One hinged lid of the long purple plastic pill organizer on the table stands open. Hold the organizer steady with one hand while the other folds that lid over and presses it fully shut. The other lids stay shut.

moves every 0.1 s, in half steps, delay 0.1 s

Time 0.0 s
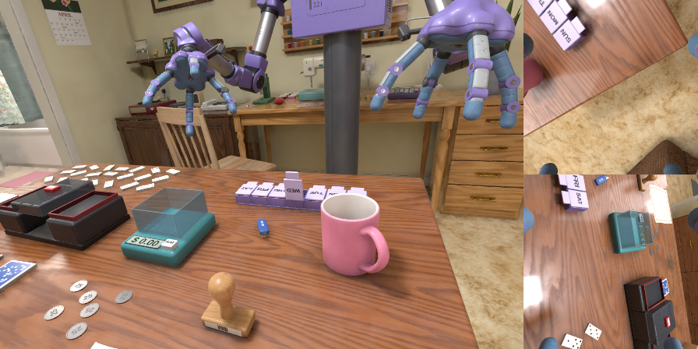C522 R452523440508563423407478472195t500390679i609500679m500609679r391500679 L579530380476596485518520596195t500610679i610500679m500390679r390500679

hold
Lt500491504i495500502m500505502r505500502
Lt500455512i483498507m500517507r517499507
Lt500417508i445496512m499555512r555498512
Lt500394487i434496509m499566509r566497509
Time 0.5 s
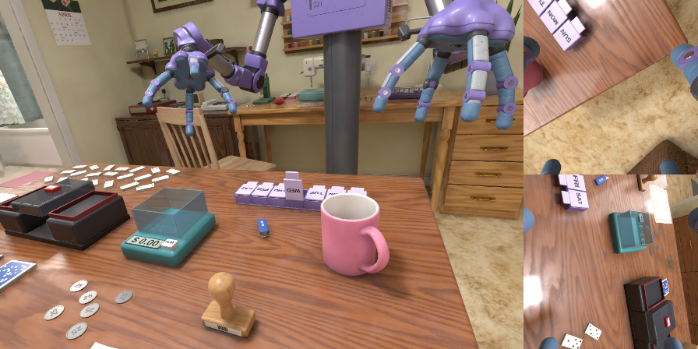C522 R452523440508563423407478472195t500390679i609500679m500609679r391500679 L579529380476596485518520596159t500580689i599499684m500401684r401499684

Lt500412472i439497502m499561502r561497502
Lt500451476i467498498m500533498r533498498
Li492499499m500508499r508499499
Lt500494495i500500499m500500499r500500499
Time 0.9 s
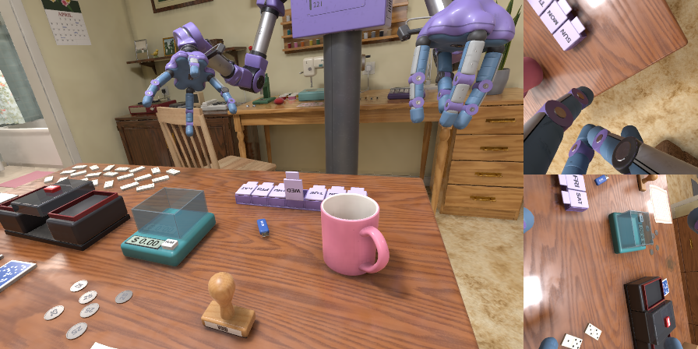C522 R452523440508563423407478472195t500390679i609500679m500609679r391500679 L579530380476596485518520596000t500478666i534495690m499466690r466496690

Lt500504503i496502491m500504490r504502490
Lt500513509i492504470m501507470r507503470
Lt500519512i499504451m501499450r500503451
Lt500517511i507503458m501499457r492502459
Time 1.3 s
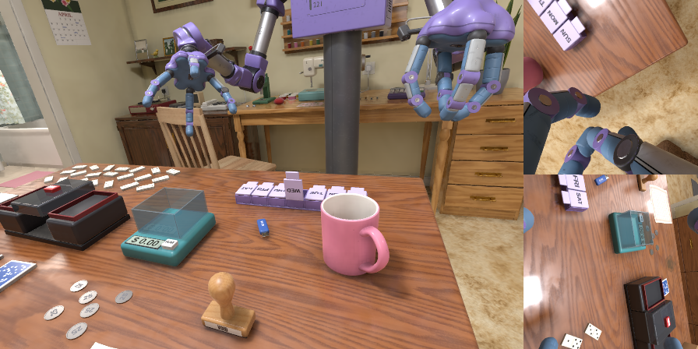C522 R452523440508563423407478472195t500390679i609500679m500609679r391500679 L579529380476596485518520596000t500478665i523498669m499468674r476499668

Lt500515509i511501475m501501467r490501475
Lt500508504i505501490r495500491
Li504500496m500496496r497500496
Rt500501500i499500500m500499500r501500500 Lm500498498
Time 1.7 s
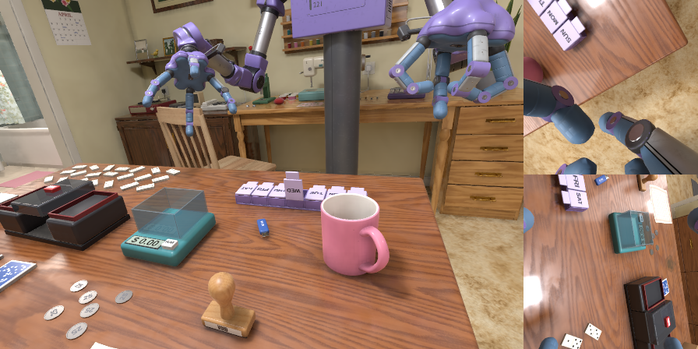C522 R452523440508563423407478472195t500390679i609500679m500609679r391500679 L579529380476596485518520596011t500498677i532500633m500467634r467500634

R500498498500498500500t500512500i488500500m500488500r512500500 L496500498500504500500
R502498494498496502500 L490502496498510500500
R501494488496494504500t500510499i490500499m500490499r511500499 L478504495496520502500
R503492482494490506500t500506499i490500499m500490499r510500499 L466506494492532502500
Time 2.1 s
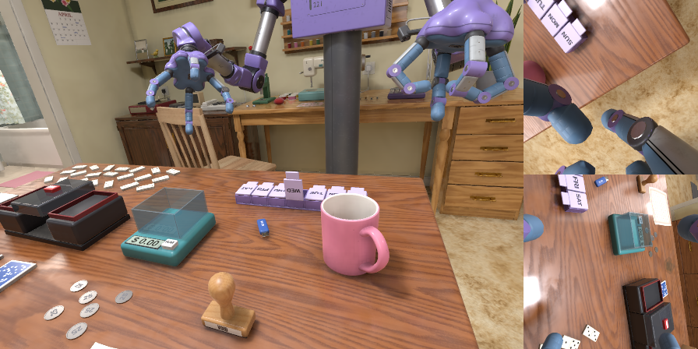C522 R452522439509563423408476470176t500402679i598500679m500598679r402500679 L577530380475596485523521595015t500500678i535500632m500466632r466500632

R505490474492484508500t500505500i489500500m500489500r511500500 L452506490488542503500
R507490468490480510500t500505500i495500500m500495500r505500500 L441508487486550503500
R510490459489476513500t500507500i495500500m500495500r505500500 L435508487484556505500
R512494451487472515500t500499500i497500500m500497500 L435510487484558505500
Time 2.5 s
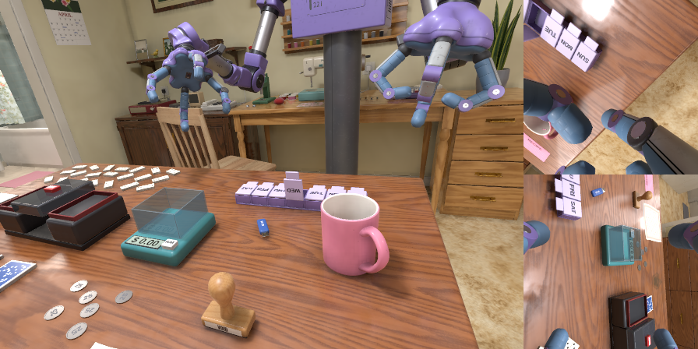C522 R453520434515559420414468461159t500409679i588500679m500588679r412500679 L566531377469594487551528581015t500500678i535500632m500466632r466500632

R515500443485470515500t500506501i483500500m500483500r517500500 L435510489482556503500
R517508441485470515500t500503500i499500500m500499500r501500500 L433510489480556503500
R523518439485468513500t500507500i494500500m500494500r506500500 L435510489478556503500
R525528437485468513500t500501500i507500500m500507500r493500500 L435510489478556505500
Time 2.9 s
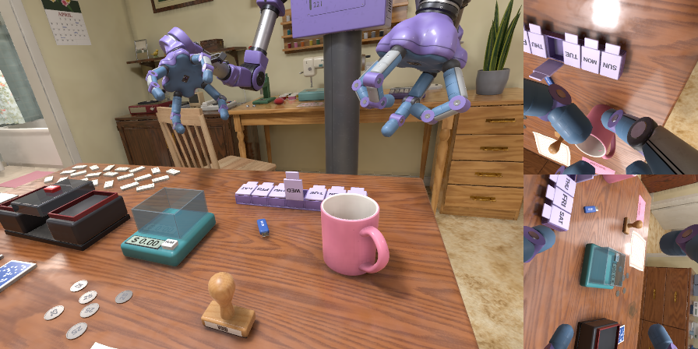C522 R457521422527552419428455447146t500414679i580500679m500580679r420500679 L552534375462592490579538549015t500500678i535500632m500466632r466500632

R529538439489470513500 L434510493478556505500
R531544443492472510500t500499500 L434510493476556503500
R534548446496476510500 L434510495474556503500
R534550450500478508500 L436510497474556505500
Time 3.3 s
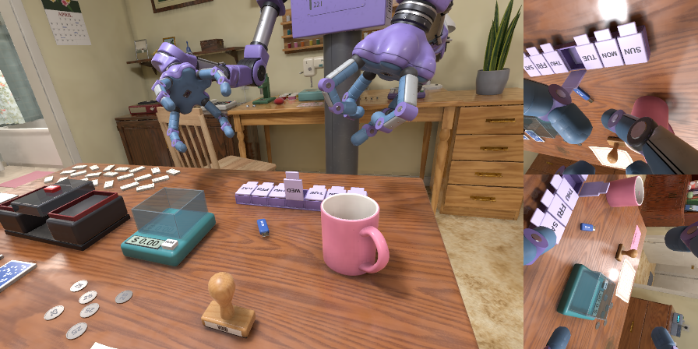C522 R464529409541549423445445437150t500415679i584500679m500584679r416500679 L538536373456589493589545506015t500500678i535500632m500466632r466500632

R538546454504478508500 L436510497474554505500
R536542460506480506500 L436510497474554503500
R534538466508482506500 L436510499472554503500
R531532473508486506500 L436510501472552505500
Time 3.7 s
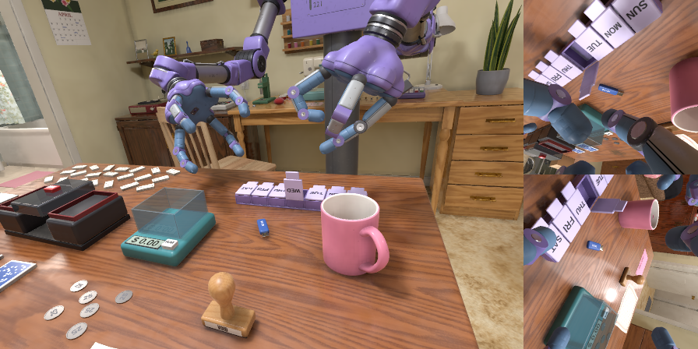C522 R473539400550553431459444428150t500415679i585500679m500585679r416500679 L524538372451587496582544462015t500500678i535500632m500466632r466500632

R527524479508488506500 L438512503472552503500
R521520487508492504500 L440512505470552503500
R516512489506494502500 L446512504472546503500
R510508494504496502500 L456512504476540503500
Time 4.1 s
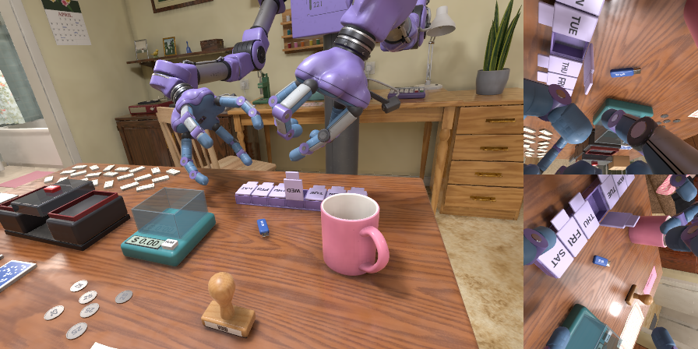C522 R478544396554557438467447422150t500415679i585500679m500585679r416500679 L510540373448585498559534427015t500500678i535500632m500466632r466500632

R506504496 L466508504482530503500
L478506503486520503500
L490504502492510502500
hold
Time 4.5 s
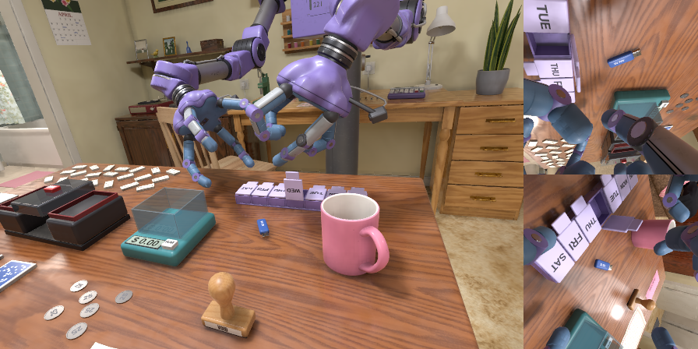C522 R479545395554559440468448421150t500415679i585500679m500585679r416500679 L504542374446584498542525413015t500500678i535500632m500466632r466500632

hold
Rt500503500i499500500m500499500r501500500 L500500500500500500500
R510500502t500508500i488500500m500488500r511500500 L508502502
R522504501t500507500 L516502503
R534520500t500500499i499500500m500499500r501500500 L520504503
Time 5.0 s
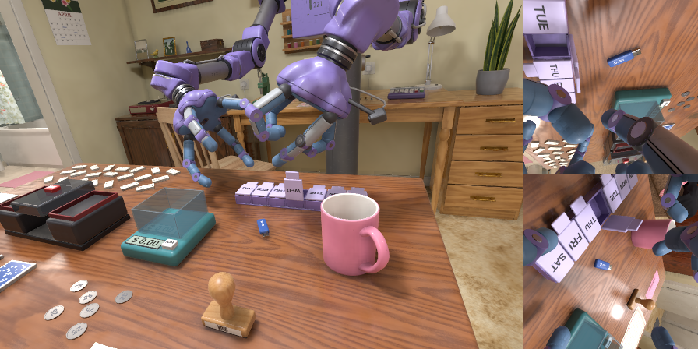C522 R480545396554559440468448421143t500419679i582500679m500582679r418500679 L504542374446584498541525412015t500500678i535500632m500466632r466500632

R534536500t500504500i497500500m500497500r504500500 L518502501
R524544501t500501500r503500500 L514502501
R512544499t500503500 L510502502
R504536498t500503500
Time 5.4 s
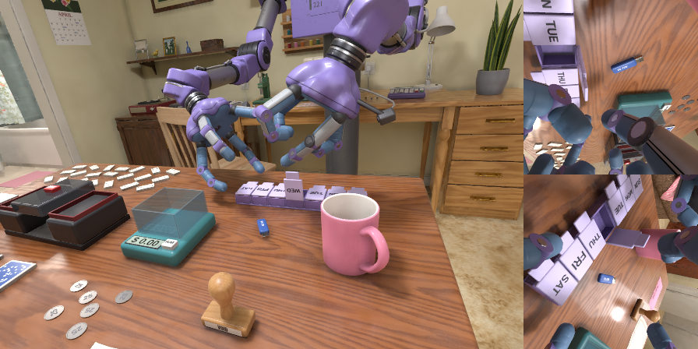C522 R486551396554559440468448421132t500423679i575500679m500575679r425500679 L508543374446584498541525412015t500500678i535500632m500466632r466500632

R502528500i496500500m500496500r504500500
R502518500t500506500i491500500m500491500r509500500
R500512500t500502500i497500500m500497500r503500500
R500504498i503500500m500503500r497500500
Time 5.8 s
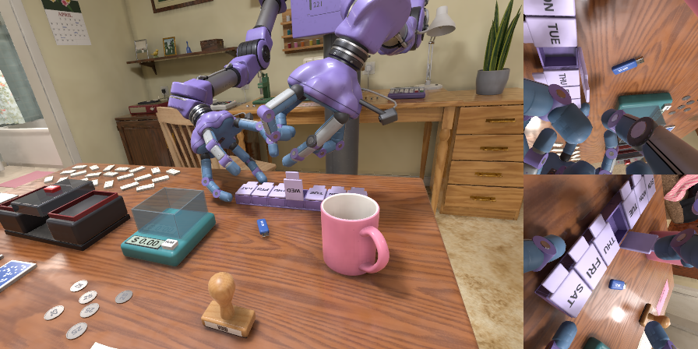C522 R487557396554558440468448421123t500427679i570500679m500570679r430500679 L509543375446584498541525412015t500500678i535500632m500466632r466500632

hold
Rt500499500
hold
Rt500505500i495500500m500495500r505500500
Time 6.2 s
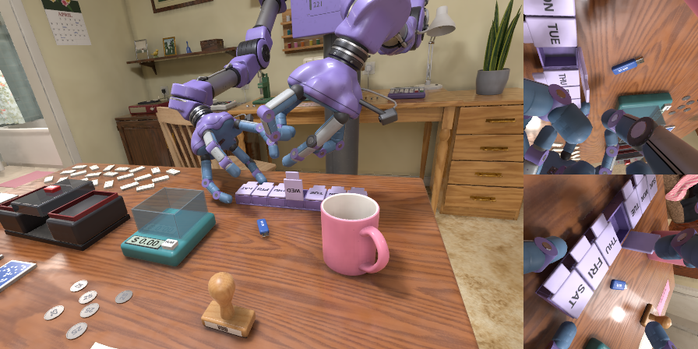C522 R487558395554559440468448421125t500428679i572500679m500572679r428500679 L509543375446584498541525412015t500500678i535500632m500466632r466500632

R500502498i495500500m500495500r505500500 L500508500
R500504498t500505500i495500500m500495500r505500500 L500518500
R500504496t500505500i495500500m500495500r505500500 L502528500
R500504498t500505500i495500500m500495500r505500500 L502534500
Ri495500499m500495499r505500499 L504538506
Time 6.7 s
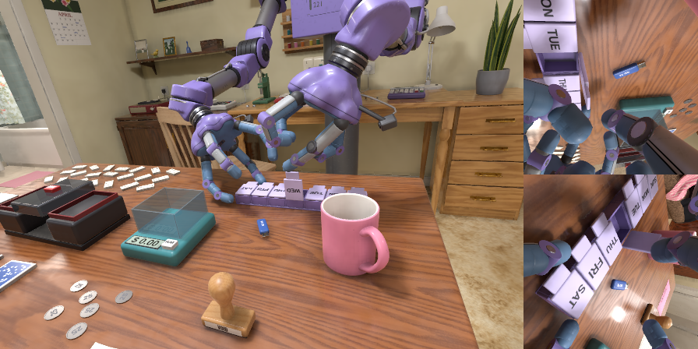C522 R487558395554558440468448421114t500434679i567500679m500567679r433500679 L509546374446584498541525412015t500500678i535500632m500466632r466500632

Rt500505499i492500499m500492499r508500499 L505534514
R500500500i494500499m500494499 L509522524
Rt500506499i494500499m500494499r508499499 L511510532
Ri497500500m500497500r506498500 L516508539
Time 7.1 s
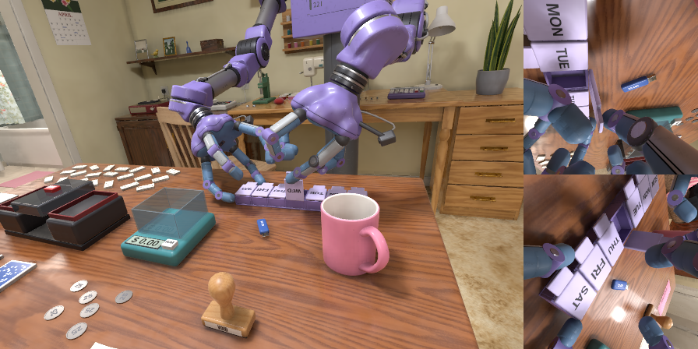C522 R487559395554559440468448421102t500438678i559500678m500559678r438501679 L510553377446584498541525412015t500500678i535500632m500466632r466500632

Rt500503500i500500501m500500501r504498500 L516512543
Rt500502500i500500501m500500501r502499500 L516524543
L514532539
L511538532
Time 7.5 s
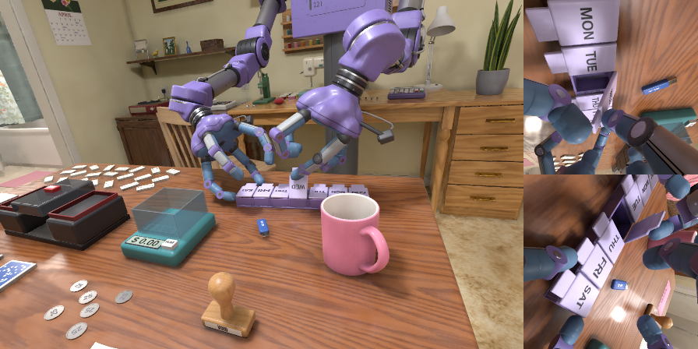C522 R487559395554558440468448421096t500441678i557500679m500557679r442500679 L513556386446584498542525412015t500500678i535500632m500466632r466500632

Rr501500500 L507538522
Rt500497500i504500500m500504500r497500500 L505532512
Rt500496500 L502522506
Ri504500500m500504500r497500500 L502524504t500502501
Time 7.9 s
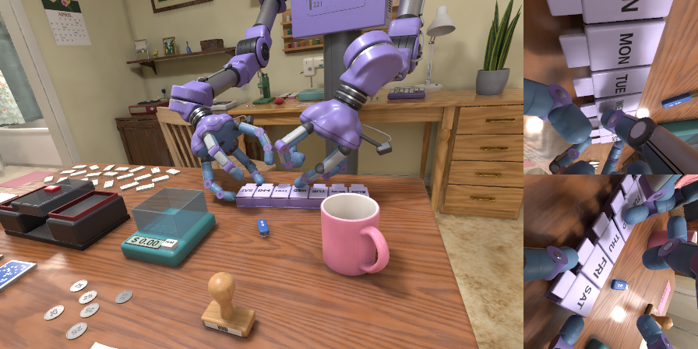C522 R487559395554559440468448421096t500441678i557500679m500557679r442500678 L515562390445584498541525412013t500499678i535500632m500466632r466500632

Rt500497500i504500500m500504500r497500500 L500528504
Rt500498500 L500532506
Rt500498501 L500534508t500509506
Lt500511507
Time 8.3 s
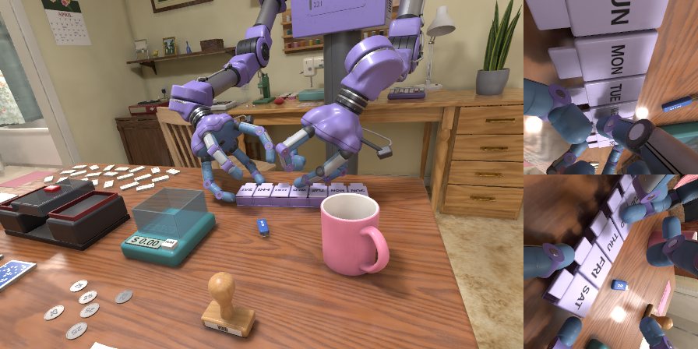C522 R487559395554559440468448421105t500437678i562500679m500562679r438500678 L515564390445583497541525412007t500492674i535500632m500466632r466500632

Lt500514508
L500520508t500513508i500501500
Rt500501500 L500514508t500514509
L500508508t500516509
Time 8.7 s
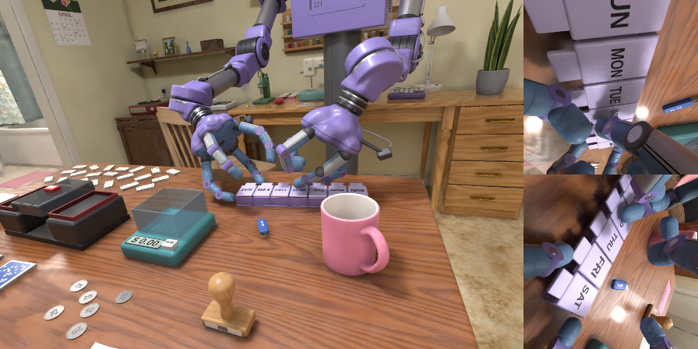C522 R487559395554559440468448421108t500436679i563500679m500563679r438500678 L515564390445583498541525412006t500491673i535500632m500466632r466500632

L500502506
Rt500501500 L502498504t500515508
L502492500t500518509
L504478498t500517508
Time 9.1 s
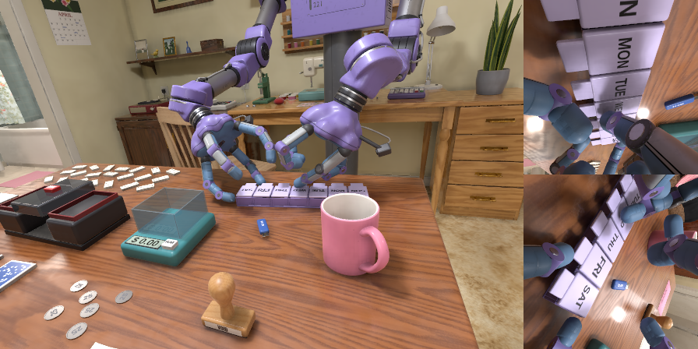C522 R487559395554559440468448421107t500437679i563500679m500563679r438500678 L515563391445584498541525412014t500499678i535500632m500466632r466500632

L504464498
L506452496t500502501
L508452496t500490496
L510464496t500488494
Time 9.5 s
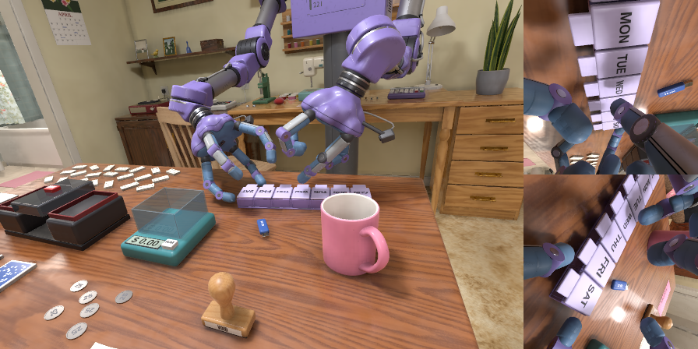C522 R487559395554559440468448421107t500437679i563500679m500563679r438500678 L516555391446584498542525412026t500512684i535500632m500466632r466500632

L508478498t500492496
L504488498t500496498
hold
L500500500
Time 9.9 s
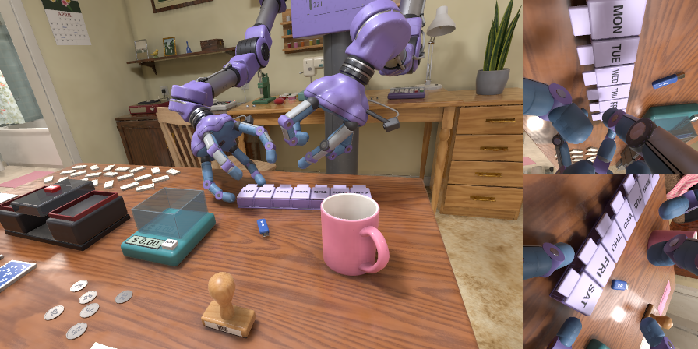C522 R487559395554559440468448421107t500437679i563500679m500563679r438500678 L517550390446584498541525412016t500501679i535500632m500466632r466500632

hold
R500498500500500502500t500506499i494500500m500494500r505500500
R498486502502500510500t500512499i488500500m500488500r511500500
R492472504505500518500t500512500i488500500m500488500r511500500
R480468503505500528500t500511500i488500500m500488500r511500500
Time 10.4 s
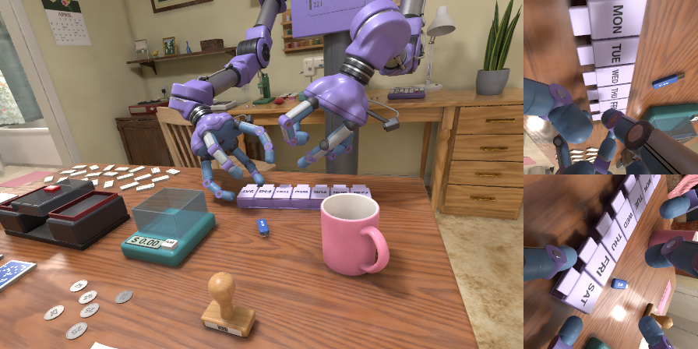C522 R487558395552560440470448420095t500443678i558500679m500558679r442500678 L517551390446584498541525412015t500500679i535500632m500466632r466500632

R470476499508498536500t500511500i489500500m500489500r511500500
R468494491510496540500t500511500i489500500m500489500r511500500
R471508485512496539500t500510500i490500500m500490500r511500500
R477524483512498539500t500502499i495500499m500495499r504500499
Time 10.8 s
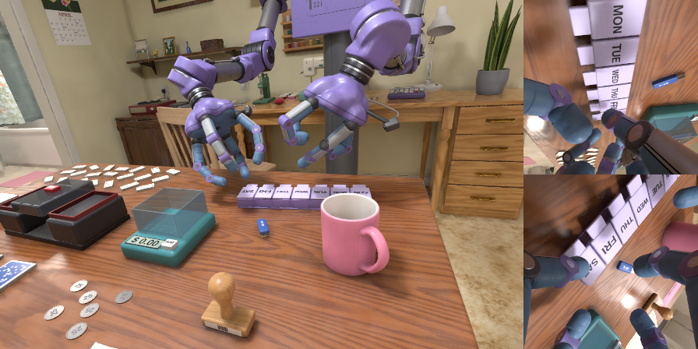C522 R481554395537574444484446418066t500458679i543500679m500543679r456500679 L517551390446584498541525412015t500500679i535500632m500466632r466500632

R485534483512498538500t500502500i496500500m500496500r503500500
R495540484511498528500t500502499i497500499m500497499r502500499
R501538488507498518500t500506499i494500498m500494498r507500498
R504530494t500499500i499500500m500499500r501500500
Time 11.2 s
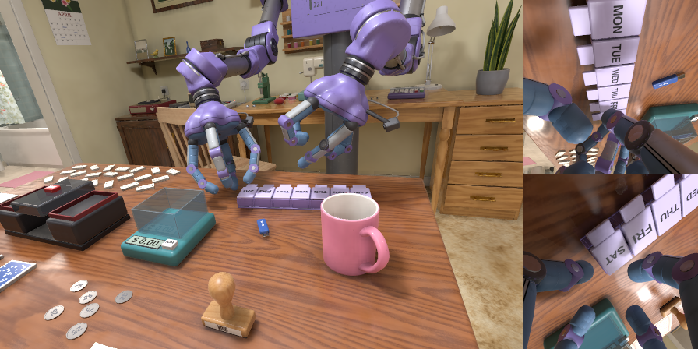C522 R477560392519585451498450413055t500463678i537500678m500537678r462500678 L517551390446584498541525412015t500500679i535500632m500466632r466500632

R504520498500500504500t500501500i496500499m500496499r503500499
R500510498t500499501i501500501m500501501r498500501
Rt500503499i497499499m500497499r503500499
Rt500504499i496499499m500496499r504500499
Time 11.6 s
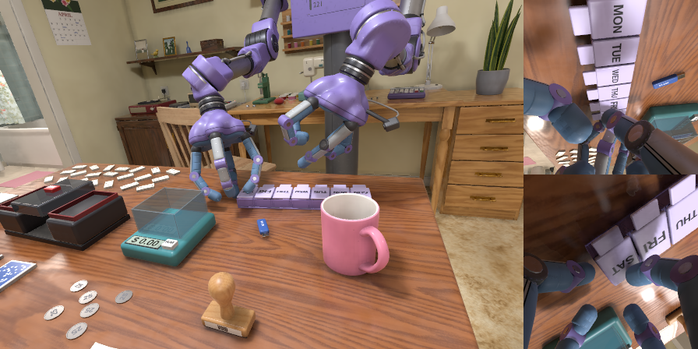C522 R477564391515586452501451413050t500464678i533501677m500534677r465500677 L517551390446584498541525412015t500500679i535500632m500466632r466500632

hold
R500506502t500501502i500498502m500499502r500500502 L500502500
R502506502t500501502m500500502r500500502 L498508500
R504506502t500502502i500498503m500499502r501500502 L498518500
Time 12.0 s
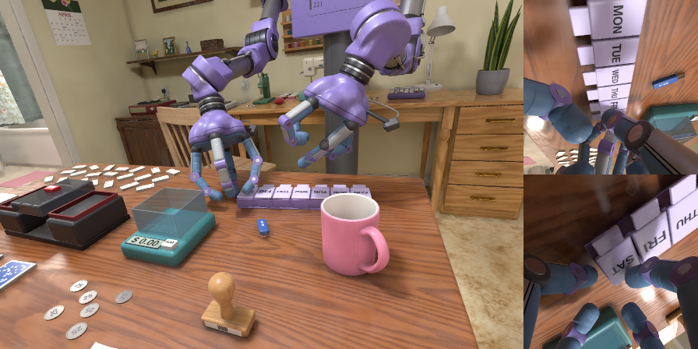C522 R477564390515586452501451413043t500468678i532502676m500531677r468500677 L517551390446584498541525412015t500500679i535500632m500466632r466500632

R506506502502500500500t500502500i499498502r503500501 L496532500
R506506502t500503499i500498501m500497499r503500499 L496544502
R506508502t500501500i501498502m500500499r502500500 L496548502
L498542500
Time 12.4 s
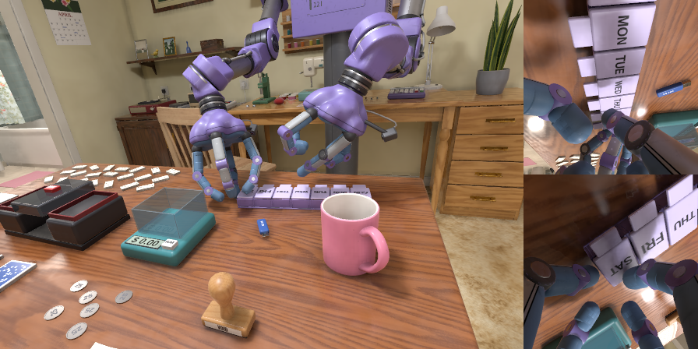C522 R478564391516586452501451413040t500470679i529502677m500530679r469500679 L517557390446584498541525412015t500500679i535500632m500466632r466500632

R504508500t500499500i503497502 L498534500
Ri504496503m500500501 L500528500
Rm500500501 L502528502
Ri505496503 L502534504t500502501
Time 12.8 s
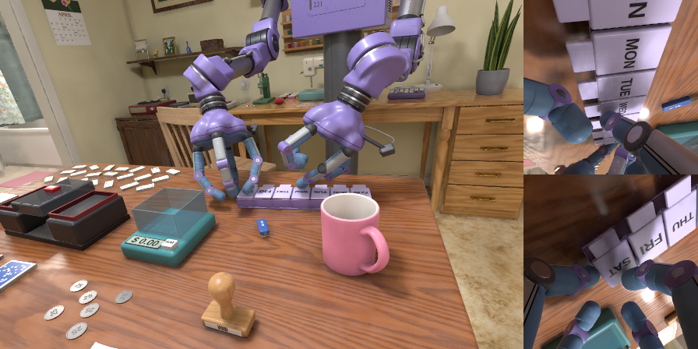C522 R478564391516586452501451413040t500470679i527502677m500530678r470500679 L516563390445584498541525412011t500497677i535500632m500466632r466500632

R504508502i506496503 L502532506t500503501
L502526508t500506503
Ri507496503 L502514508t500510506
Ri508495504 L502502508t500511507
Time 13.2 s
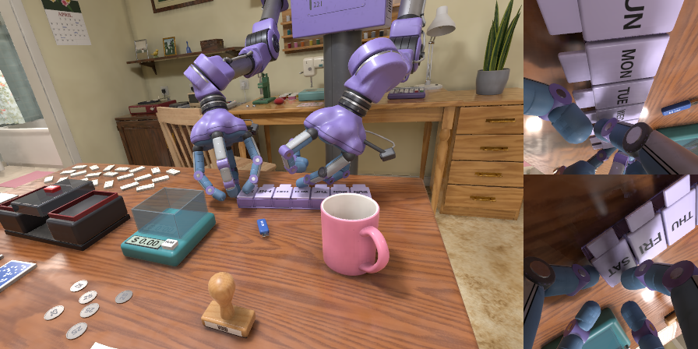C522 R478564391515586452501451413041t500470679i527501678m500530679r470500679 L516565390445583498541525412004t500489672i535500632m500466632r466500632

L502494506t500513508
Ri508495504 L502486502t500515508
Ri509495503 L502472500t500516508
L504458498t500512506
